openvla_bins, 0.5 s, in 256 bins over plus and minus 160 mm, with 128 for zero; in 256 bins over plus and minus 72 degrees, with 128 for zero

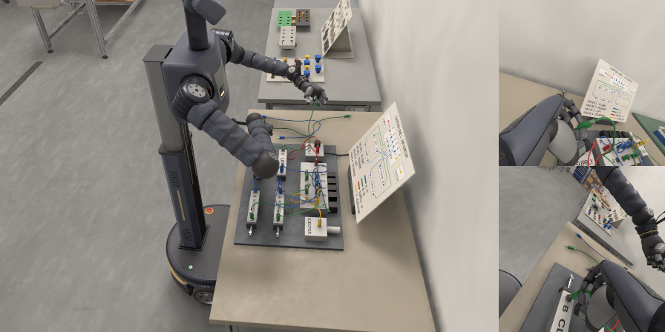R 53 -106 1877, 10 73 68, 26 -68 69, 0, tips 18 37 106, 19 55 108, 7 45 63, -10 43 56, -22 42 51. L 297 -266 1870, -6 88 -47, -100 -5 4, 2, tips 18 -34 106, 19 -58 108, 7 -45 62, -10 -42 56, -22 -41 51. Base. Camera 1250, -4 -75 -66

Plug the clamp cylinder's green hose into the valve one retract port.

128 136 134 127 128 128 0 128 129 128 128 128 128 128 128 128 128 128 128 128 128 128 128 128 128 128 128 128 0 128 128 128 128 128 128 128 128 128 128 128 128 128 128 128 128 128 128
